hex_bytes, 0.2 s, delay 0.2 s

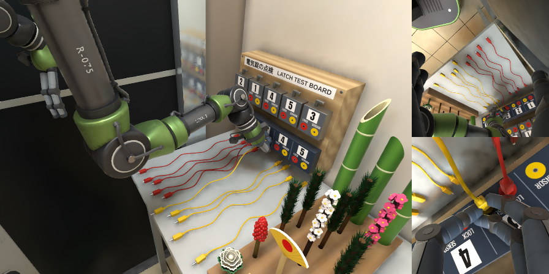R 210 471 663, 53 68 51, -24 -46 86, 0, tips 0 -6 142, 12 14 147, -12 -3 141. L -343 257 573, 21 97 9, 21 -14 97, 126, tips 0 75 145, 12 -74 147, -12 -74 147. Base. Camera 1370, 0 56 83, 100 0 0

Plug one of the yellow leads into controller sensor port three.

8057FF7FE800800800F4D8007C780680082F7FC80085A814800800800800800800000800800800800800800800800800800800800
